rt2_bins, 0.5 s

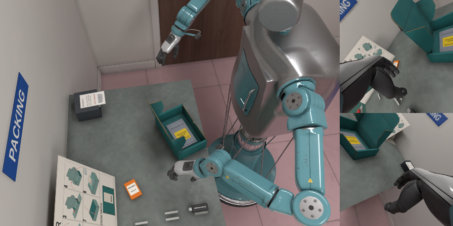R 387 -301 143, 4 -4 -100, 87 50 1, 57, tips 15 11 125, 21 83 125, 4 83 125. L 418 295 141, 1 4 -100, -93 37 1, 46, tips 15 -16 124, 21 -77 126, 4 -77 125. Base. Camera 513 702 1211, -7 -55 -84, -99 15 -2

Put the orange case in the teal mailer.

0 128 128 128 128 128 128 104 128 128 128 128 128 128 128 128 128 194 117 119 128 126 197 92 128 132 128 128 124 128 128 123 128 128 128 128
